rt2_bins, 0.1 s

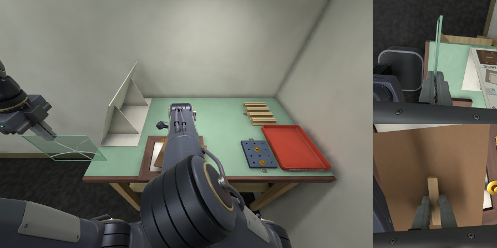R 381 20 925, -6 1 -100, 97 -22 -6, 14. L 328 435 1111, 0 0 -100, 100 0 0, 2. Base. Head 0 46. Camera 53 2 1451, 70 0 -72, 0 -100 0

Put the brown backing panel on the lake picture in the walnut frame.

0 127 135 127 128 128 139 255 128 128 128 128 128 128 255 128 128 128 128 128
